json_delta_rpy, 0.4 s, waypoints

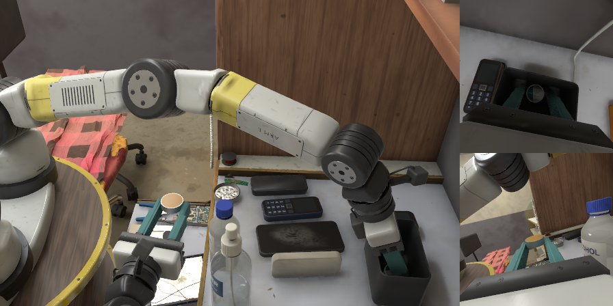R 431 -84 203, 33 94 0, 94 -33 0, 40. L 827 -225 163, 44 -8 -89, -19 -98 -1, 53. Camera 468 -764 834, 8 80 -60, 99 -10 0

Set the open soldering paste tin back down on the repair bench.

{"right": {"position": {"x": -0.1, "y": 0.2, "z": 0.1}, "grip": 0.27}, "left": {"position": {"x": -12.3, "y": 4.1, "z": 66.8}, "rotation": {"roll": -0.1, "pitch": -0.1, "yaw": 0.0}}}
